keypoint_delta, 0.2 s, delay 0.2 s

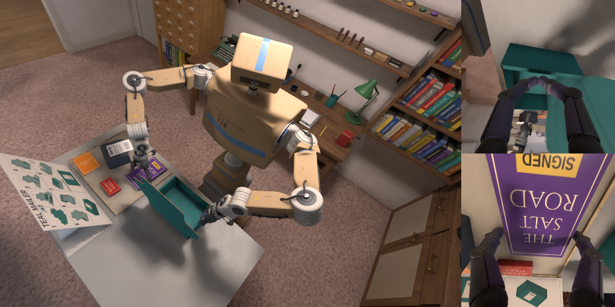R -313 1006 558, -13 98 -16, 78 0 -62, 120, tips 0 -69 147, 0 67 147. L 21 924 335, -37 91 17, -41 0 -91, 0, tips 0 8 145, 0 -6 146. Base. Camera 1932, 12 79 59, 99 -15 0

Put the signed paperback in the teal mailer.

R500445500496500503503500497t500499500i500502499 L500500500t500498499i500504499
